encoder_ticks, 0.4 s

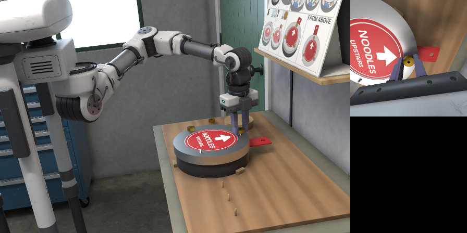R joints -55 108 93 109 -105 -83 -160, 712 5 106, 1 3 -100, 95 30 2, 26. Torso joints 649. Base. Camera 426 -1020 564, 8 93 -35, 99 -12 -10
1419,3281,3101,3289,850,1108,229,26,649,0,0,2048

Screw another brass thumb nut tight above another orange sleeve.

1418,3276,3103,3290,853,1110,240,1,649,0,0,2048
